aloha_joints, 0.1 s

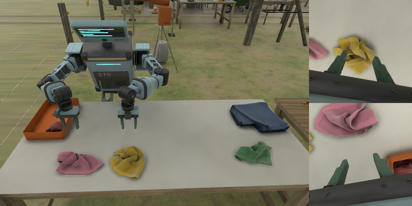R joints 105 22 -63 72 68 -103 45, 632 -167 176, 11 0 -99, -2 -100 0, 60. L joints 117 24 -85 69 84 -91 44, 640 159 171, 11 0 -99, 2 100 0, 60. Torso joints 412. Base. Camera 1471 249 931, -81 5 -58, 6 100 1
[2.038, 0.411, -1.476, 1.207, 1.466, -1.584, 0.773, 0.55, 1.832, 0.388, -1.092, 1.260, 1.179, -1.805, 0.778, 0.54, 0.412, 0.000, 0.000, 0.000]

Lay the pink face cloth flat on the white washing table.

[2.040, 0.424, -1.474, 1.232, 1.466, -1.586, 0.785, 0.55, 1.831, 0.393, -1.090, 1.281, 1.181, -1.812, 0.791, 0.54, 0.412, 0.036, -0.008, -0.005]
